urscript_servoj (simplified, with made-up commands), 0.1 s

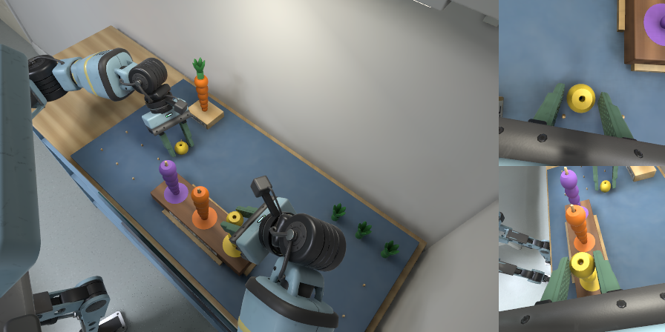R joints 123 31 -63 72 -56 96 -59, 561 -104 181, -26 67 -69, 94 35 -1, 33. L joints 111 53 -68 99 -79 80 -34, 553 217 32, 8 -46 -88, -98 -19 1, 48. Torso joints 313. Base. Camera 449 -342 774, 27 47 -84, 88 -47 3
right: servoj([2.1416, 0.5329, -1.0924, 1.2584, -0.9780, 1.6678, -1.0284])
right: rq_move(179)
left: servoj([1.9367, 0.9238, -1.1913, 1.7293, -1.3842, 1.3952, -0.6003])
left: rq_move(143)
set_torso([0.313])
set_base([0.000, 0.000, 0.0000])

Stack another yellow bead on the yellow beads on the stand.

right: servoj([2.0907, 0.5507, -1.0982, 1.2951, -0.9988, 1.6341, -1.0501])
right: rq_move(182)
left: servoj([1.9322, 0.9253, -1.1926, 1.7313, -1.3871, 1.3902, -0.6012])
